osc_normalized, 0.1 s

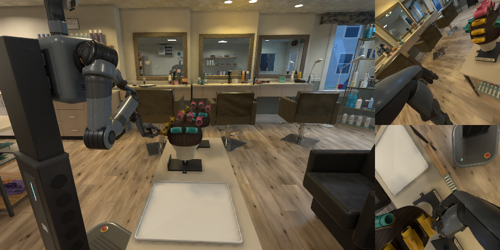R 370 -210 218, 65 -73 -21, -27 4 -96, 0, tips 17 38 123, 24 55 124, 6 50 125, -14 43 56. L 506 129 332, 0 0 -100, -100 0 0, 96, tips 17 13 122, 29 -106 123, 6 -107 125, -18 -107 121. Base. Camera -381 -857 568, 82 49 -30, 51 -86 -1

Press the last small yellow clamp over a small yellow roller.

[0.014, -0.026, -0.005, -0.019, -0.007, 0.000, 1.00, 0.000, 0.000, 0.000, 0.000, 0.000, 0.000, 0.000, 0.000, 0.000, 0.000, 0.000, 0.000, 0.000, 0.000, 0.000, 0.000, 0.000, 0.000, -1.00, 0.000, 0.000, 0.000, 0.000, 0.000, 0.000, 0.000, 0.000, 0.000, 0.000, 0.000, 0.000, 0.000, 0.000, 0.000]
